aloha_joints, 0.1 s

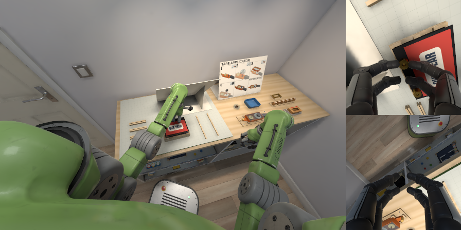R joints 18 -23 96 28 44 -126 -60, 472 -325 92, 0 0 -100, 6 100 0, 15, tips 19 -15 146, 18 16 147, -18 15 147, -18 -16 146. L joints -10 -4 73 33 46 -129 63, 539 117 78, -1 0 -100, -99 -11 1, 15, tips 18 16 131, 18 -15 131, -18 -12 129, -18 12 130. Torso joints 757. Base. Head 16 54. Camera 104 20 744, 56 16 -81, 28 -96 0
[-0.174, -0.065, 1.271, 0.584, 0.810, -2.251, 1.099, 0.12, 0.018, 0.016, 0.131, 0.018, -0.015, 0.131, -0.018, -0.012, 0.129, -0.018, 0.012, 0.130, 0.317, -0.410, 1.679, 0.489, 0.775, -2.195, -1.052, 0.12, 0.019, -0.015, 0.146, 0.018, 0.016, 0.147, -0.018, 0.015, 0.147, -0.018, -0.016, 0.146, 0.757, 0.000, 0.000, 0.000, 0.285, 0.950]

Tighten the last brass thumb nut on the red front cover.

[-0.171, -0.003, 1.175, 0.636, 0.834, -2.280, 0.601, 0.00, 0.018, 0.013, 0.129, 0.018, -0.010, 0.129, -0.018, -0.011, 0.128, -0.018, 0.011, 0.129, 0.317, -0.410, 1.679, 0.489, 0.775, -2.195, -1.052, 0.12, 0.019, -0.015, 0.146, 0.018, 0.015, 0.146, -0.018, 0.015, 0.146, -0.018, -0.016, 0.146, 0.757, 0.000, 0.000, 0.000, 0.284, 0.950]
